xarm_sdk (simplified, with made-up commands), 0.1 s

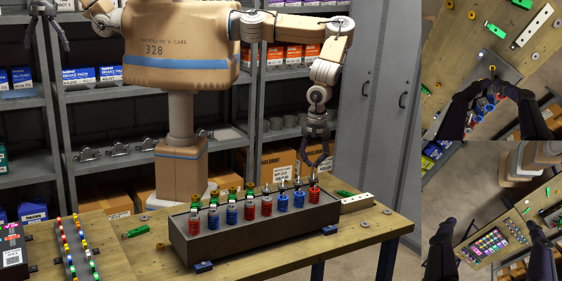R 311 -354 1363, 0 0 -100, 0 100 0, 126, tips 0 -74 146, 0 74 147. L 212 527 1003, -1 0 -100, 16 99 0, 2, tips 0 10 146, 0 -9 146. Base. Camera 1574 528 1582, -91 -23 -35, -25 97 0
right.set_servo_cartesian([311.5, -354.0, 1362.6, -180.0, -0.1, 179.9])
right.set_gripper_position(850)
right.move_thumb(0.0, -74.4, 146.1)
right.move_index(0.0, 73.6, 146.7)
left.set_servo_cartesian([211.8, 526.8, 1002.7, -179.8, -0.3, 170.6])
left.set_gripper_position(16)
left.move_thumb(0.0, 10.3, 145.6)
left.move_index(0.0, -8.7, 146.4)
base.move(0.0, 0.0, 0.0)

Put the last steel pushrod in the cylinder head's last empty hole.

left.set_servo_cartesian([211.6, 527.8, 974.0, -180.2, 0.0, 170.7])
left.set_gripper_position(0)
left.move_thumb(0.0, -0.7, 140.6)
left.move_index(0.0, 7.3, 138.4)
base.move(0.0, -0.1, 0.0)
